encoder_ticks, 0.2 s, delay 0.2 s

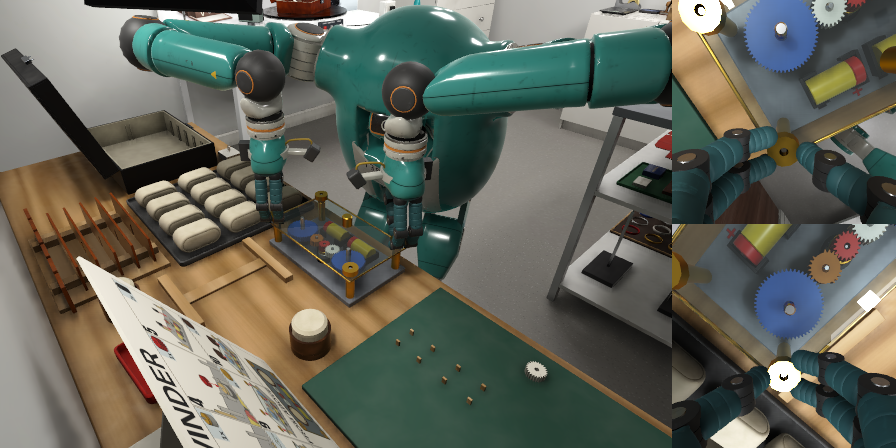R joints 118 64 -75 120 100 -88 58, 428 -113 876, -1 0 -100, 91 42 0, 13, tips 0 -18 144, 12 13 146, -12 12 146. L joints 131 65 -90 124 -74 78 -58, 405 106 878, -2 0 -100, -80 -60 1, 13, tips 0 18 145, 12 -13 146, -12 -13 146. Torso joints 359. Base. Camera 953 273 1291, -73 -37 -57, -45 89 -1
3389,2777,1195,3417,3188,1049,2706,13,0,-18,144,12,13,146,-12,12,146,3542,2785,1022,3459,1201,2937,1384,13,0,18,145,12,-13,146,-12,-13,146,359,0,0,2048

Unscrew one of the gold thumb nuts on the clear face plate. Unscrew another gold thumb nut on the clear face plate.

3358,2768,1235,3415,3177,1020,2080,0,0,1,136,12,-2,140,-12,-3,139,3585,2786,968,3459,1215,2904,2003,0,0,3,139,12,-2,141,-12,-1,141,359,0,0,2048
